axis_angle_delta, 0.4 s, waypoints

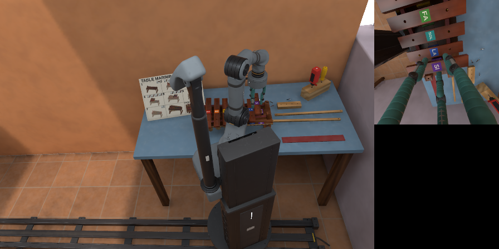R 318 -263 248, 0 3 -100, 99 13 0, 48. Base. Camera -670 317 1329, 68 -11 -73, -32 -94 -15

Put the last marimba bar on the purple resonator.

position: -1.1 -1.6 -2.1; rotation: -0.98 0.08 -0.20 0.7; gripper: 4.0
